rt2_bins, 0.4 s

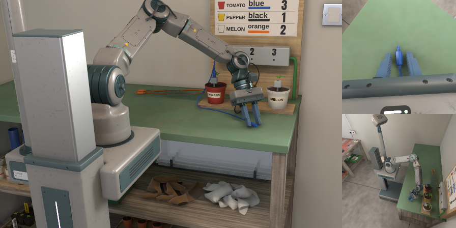R 448 -368 15, -37 -33 -87, -67 74 0, 30. Base. Camera -915 -595 540, 88 35 -33, 35 -93 -4

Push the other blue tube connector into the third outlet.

0 127 128 129 128 128 128 255 128 128 128
